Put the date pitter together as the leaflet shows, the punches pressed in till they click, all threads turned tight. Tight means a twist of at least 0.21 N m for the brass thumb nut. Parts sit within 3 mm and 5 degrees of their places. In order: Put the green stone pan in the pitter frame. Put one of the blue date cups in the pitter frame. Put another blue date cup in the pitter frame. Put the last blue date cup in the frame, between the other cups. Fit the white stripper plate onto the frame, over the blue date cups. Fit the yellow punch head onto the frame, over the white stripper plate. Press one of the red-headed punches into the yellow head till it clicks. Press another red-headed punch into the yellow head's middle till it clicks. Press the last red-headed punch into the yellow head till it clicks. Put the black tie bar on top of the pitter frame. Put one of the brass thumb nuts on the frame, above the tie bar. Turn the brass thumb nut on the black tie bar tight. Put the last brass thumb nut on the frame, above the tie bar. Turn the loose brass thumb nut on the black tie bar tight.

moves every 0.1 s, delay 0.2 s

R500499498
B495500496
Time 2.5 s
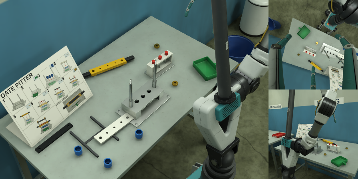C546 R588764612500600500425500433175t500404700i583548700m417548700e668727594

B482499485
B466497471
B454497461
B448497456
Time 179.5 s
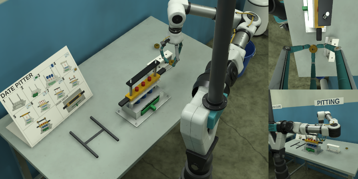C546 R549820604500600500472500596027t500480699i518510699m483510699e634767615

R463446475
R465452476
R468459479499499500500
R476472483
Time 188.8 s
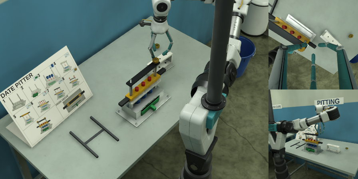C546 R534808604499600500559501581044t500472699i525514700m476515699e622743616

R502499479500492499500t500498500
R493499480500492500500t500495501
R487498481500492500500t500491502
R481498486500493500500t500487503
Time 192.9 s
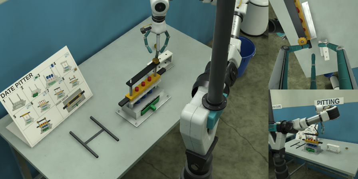C546 R532809604499600500496500600040t500477698i525514700m476515699e620742617

R495498477500493500500t500491502
R487498479500493500500t500488502
R483498482500494500500t500488502
R484498485t500490502
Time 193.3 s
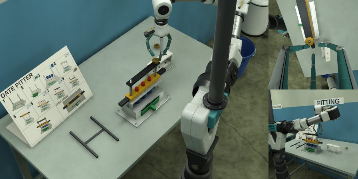C546 R534809598500600500488500599039t500479698i525514700m476515699e620742616

R491499487
R500499489t500501500
R502499491t500504499
Rt500505499
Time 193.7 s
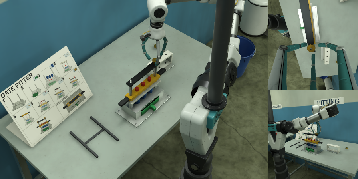C546 R530809593500600500483500599047t500466700i525514700m476515699e615737616

hold
R501499498
hold
hold
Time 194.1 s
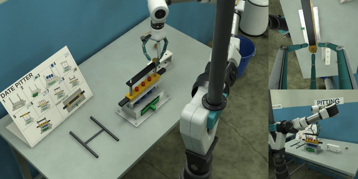C546 R530809592500600499484500599044t500471699i525514700m476515699e616737616

Rt500503500i497499500m501499500
Rt500505500i495498500m503498500
Rt500505500
Rt500505500i496497500m503498500
Rt500505500i496497500m503498500
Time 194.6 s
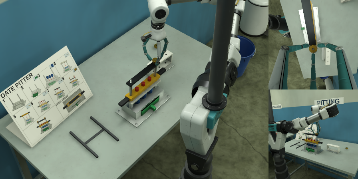C546 R530809592500600499484501599038t500475699i521512700m477513699e616737616

Rt500505500i496497500m503498500
Rt500499500i495497500m503498501
Rt500499500i500500499m503498501
Ri500500499m504498500
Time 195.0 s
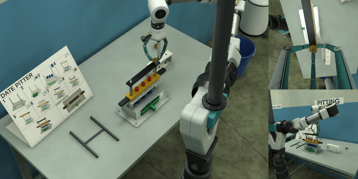C546 R530809592500600499484501599029t500479700i518510700m481511699e616737616

Rt500505499i494496498m505497498
R500499498t500511497i485491496m512493495
Rt500514496i481489494m516491494
R500499498500502500500t500515495i480489493m519490493
R500499498500510500500e502507502
R500499498500519500500i481488493
R500499498500526500500t500513496m518489493
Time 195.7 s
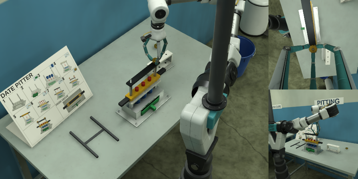C546 R530809592500600499484501599026t500480699i516510699m483510699e616737616

R500498498501529500500
R500498498501530500500i479490492m517488493
R500498498500531500500
R500499499500531500500
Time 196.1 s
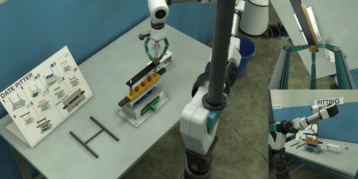C546 R530809592500600500509501600026t500481699i517509700m484511699e616737616

R500498499500531500500
R500498498500531500500
R500498498500531500500
R500499498500531500500e503502500
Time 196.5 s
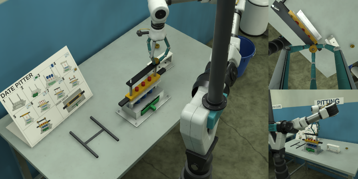C546 R530809592500600500542500591026t500480699i516509699m483510699e616735615

R500499498500531500500
R500498498500530500500
R500498498500530500500
R500498499501531500500t500515495i475490490m518485492
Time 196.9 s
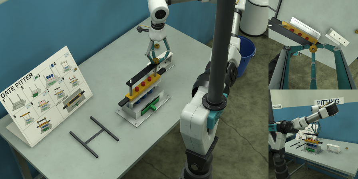C546 R530809592500600500571500571026t500481699i516509699m484510699e616734615

R500498499501531500500t500517495i471491489m519481491
R500498499501531500500t500519494i468491488m520478490e503502500
R500498499500530500500i467492488
R500498499500525500500i467493488m519477490
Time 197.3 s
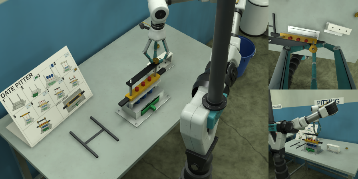C546 R530809592500600500590500543025t500481699i518506699m486513699e616733614

R500498499500519500500i466495488m518476490
R500498497500514500500i468497488m518474489
R500498497500511500500i468499488m517472489
R500499497500511500500
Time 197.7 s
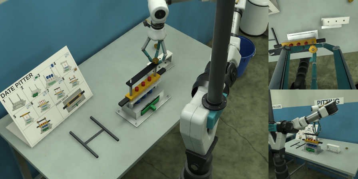C546 R530809593500600500599500515024t500481699i516504699m486515699e616732614

R500498497500511500500i467501488m516469489
R500498496500511500500i468503489m515468489
R500499498500497500500
hold
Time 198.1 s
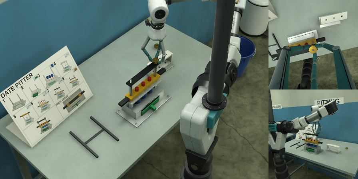C546 R530809593500600500600500502024t500481699i516504699m486515699e616731614

hold
hold
hold
Rt500509498i486498496m511488496
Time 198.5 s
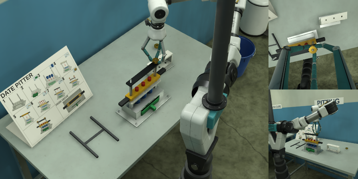C546 R530809593500600500600500505024t500482699i515505699m485515699e616731614

Rt500499500i500499500m501500500
Ri501501500m499500500
Rt500498500i500502500m497500500
Rt500498500i500502500
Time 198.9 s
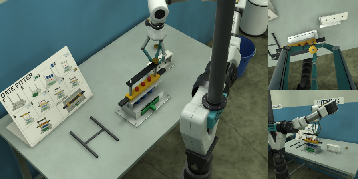C546 R530809593500600500600500505027t500480699i517504699m485517700e616731614

Rt500497500i501502500m497500500
Rt500495500i506508500m494500500
Ri507510500m495499500
Rt500497501i505506500m496498500
Ri501502500
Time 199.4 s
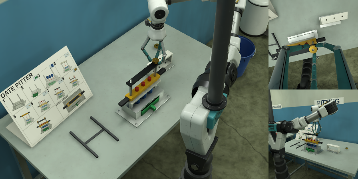C546 R530809592500600500600500505034t500476699i520507699m480517700e616731614

hold
Rt500499500m500499500
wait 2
R500488499t500499500m499500500
R501479503
R502477518
